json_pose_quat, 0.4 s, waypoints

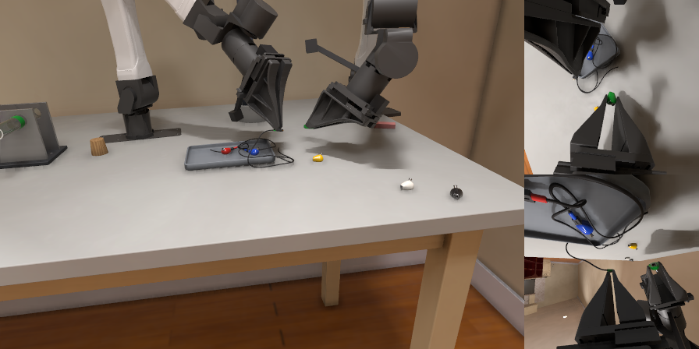R 325 -21 870, 75 35 -56, -49 86 -13, 5. L 312 57 862, -17 -53 -83, -64 70 -31, 15. Camera 945 -182 1047, -90 19 -40, 22 97 -4
{"right": {"position": [0.325, -0.021, 0.870], "rotation": [0.465, -0.255, 0.845, 0.064], "gripper": 0.005}, "left": {"position": [0.312, 0.057, 0.862], "rotation": [0.174, 0.310, -0.905, 0.233], "gripper": 0.015}}

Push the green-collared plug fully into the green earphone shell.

{"right": {"position": [0.271, -0.024, 0.868], "rotation": [0.485, -0.322, 0.809, 0.076], "gripper": 0.000}, "left": {"position": [0.305, 0.024, 0.863], "rotation": [0.139, 0.332, -0.892, 0.273], "gripper": 0.005}}
